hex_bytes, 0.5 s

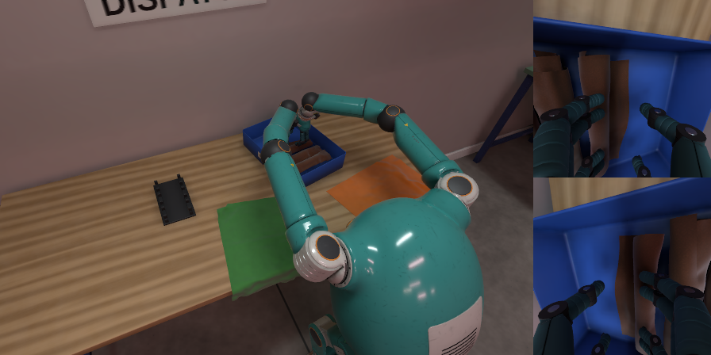R 136 916 1129, -17 95 27, 51 32 -80, 47, tips 0 -33 145, 12 31 146, -12 32 146. L 49 916 1074, -17 95 27, -52 -31 80, 48, tips 0 33 145, 12 -32 147, -12 -32 147. Base. Camera 977, 1 72 69, 100 -1 0

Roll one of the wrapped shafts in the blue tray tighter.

7FB75F82A82B80A7FB9B180080080080080F80880080E8137FF89A8307E08038009CB800800800800800800800800800800800800
